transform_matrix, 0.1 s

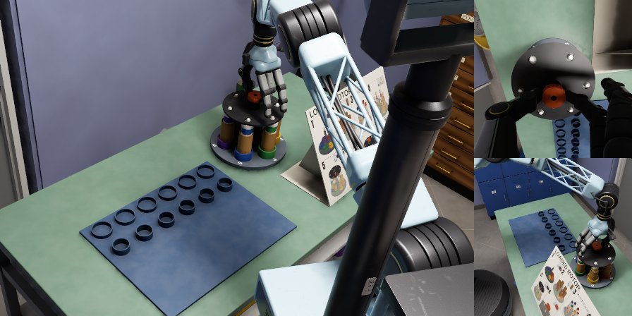R 952 0 1065, -1 0 -100, -92 -40 1, 37, tips 0 -30 175, 30 97 175, 0 30 178, -30 94 177. Camera -465 525 2007, 74 -26 -62, -25 -96 10
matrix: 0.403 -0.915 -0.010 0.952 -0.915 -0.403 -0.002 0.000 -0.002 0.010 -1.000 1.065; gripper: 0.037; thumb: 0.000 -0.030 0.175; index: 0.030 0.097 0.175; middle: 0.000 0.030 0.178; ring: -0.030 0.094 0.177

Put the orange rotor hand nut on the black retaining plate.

matrix: 0.403 -0.915 -0.009 0.953 -0.915 -0.403 -0.001 -0.001 -0.003 0.009 -1.000 1.063; gripper: 0.038; index: 0.030 0.098 0.175
